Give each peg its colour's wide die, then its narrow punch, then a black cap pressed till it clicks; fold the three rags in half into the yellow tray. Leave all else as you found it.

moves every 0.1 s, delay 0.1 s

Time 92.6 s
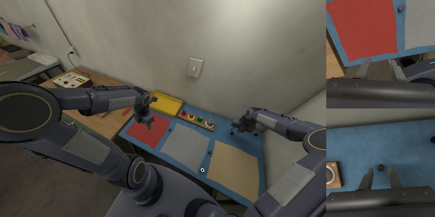C549 R621667344507599515589500454035e602564273 L477638333500600500570500429038e438537280

L542509478500514499500
L542510477500514499500
R499499499 L542510477500514499500
L542510477500514499500
L542510477500514500500
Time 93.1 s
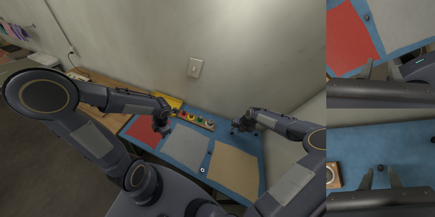C549 R621667344507599515589500454035e602564273 L499643322500600500550500413036e443537293

L543510476500514500500
L541510474500514499500
L540511472500514499500
L539511471500513499500
L537511470500513500500
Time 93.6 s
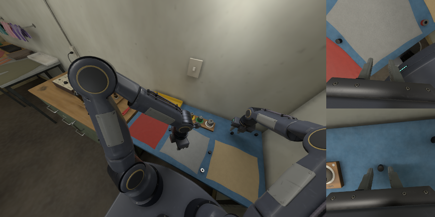C549 R621667344507599515589500454035e602564273 L523649308500600501524501403036e465541311

L535512470500513500500
L533513471499512499500
L531514474499512499500
L529514476500511499500
L527516479500510500500e539516503
